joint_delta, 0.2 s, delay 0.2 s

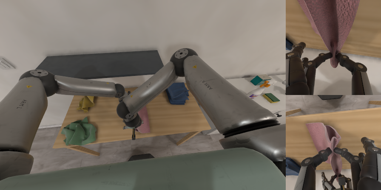R joints 93 -3 -119 115 -71 -23 117, 382 19 125, 27 -2 -96, 0 100 -2, 3, tips 0 -12 143, 23 77 145, 0 8 144, -23 78 145. L joints 86 20 -118 100 -41 -41 67, 597 25 124, 58 -15 -80, 9 99 -12, 5, tips 0 14 142, 23 -77 145, 0 -9 144, -23 -77 145. Torso joints 826. Base. Head -6 52. Camera 131 -7 766, 61 -6 -79, -10 -99 0

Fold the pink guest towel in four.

R468451490430502503488497t500520490i500500500m500471482r500500500 L495550450505621532416495t500479491i500500500m500529482r500499500 T501 B500500500 E500499
